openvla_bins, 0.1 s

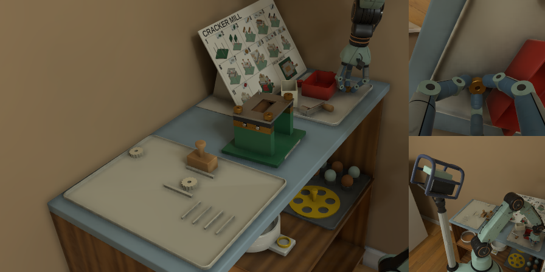R 472 -160 1526, -5 85 53, -80 -35 49, 19, tips 0 -17 146, 15 9 146, -15 8 146. Base. Camera 713, -9 -85 -52

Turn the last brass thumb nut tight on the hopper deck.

128 128 128 128 128 128 7 128 128 128 128 128 128 128 128 128 128 128 128
